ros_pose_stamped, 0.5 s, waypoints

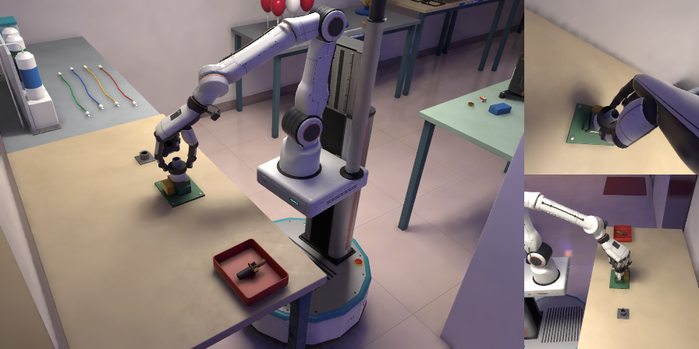R 514 -102 102, 0 1 -100, 90 -44 0, 32, tips 23 31 176, 22 104 178, 9 64 89, -15 61 79, -31 59 72. Base. Camera 1058 938 866, -54 -62 -57, -76 65 1
pose: {position: {x: 0.5139, y: -0.1025, z: 0.1019}, orientation: {x: -0.848, y: -0.530, z: -0.003, w: 0.003}}
gripper: {position: 0.0316}
thumb: {thumb_x: 0.0227, thumb_y: 0.0311, thumb_z: 0.1763}
index: {index_x: 0.0219, index_y: 0.1035, index_z: 0.1779}
middle: {middle_x: 0.0093, middle_y: 0.0644, middle_z: 0.0888}
ring: {ring_x: -0.0147, ring_y: 0.0613, ring_z: 0.0794}
little: {little_x: -0.0313, little_y: 0.0591, little_z: 0.0723}
base: {forward: 0.0000, left: 0.0000, turn_left: 0.000}

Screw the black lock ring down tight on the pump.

pose: {position: {x: 0.5120, y: -0.1035, z: 0.1004}, orientation: {x: -0.956, y: -0.293, z: 0.005, w: 0.002}}
gripper: {position: 0.0158}
thumb: {thumb_x: 0.0242, thumb_y: 0.0604, thumb_z: 0.1683}
index: {index_x: 0.0257, index_y: 0.0703, index_z: 0.1689}
middle: {middle_x: 0.0093, middle_y: 0.0644, middle_z: 0.0887}
ring: {ring_x: -0.0146, ring_y: 0.0612, ring_z: 0.0795}
little: {little_x: -0.0306, little_y: 0.0590, little_z: 0.0723}
base: {forward: -0.0001, left: 0.0001, turn_left: 0.000}
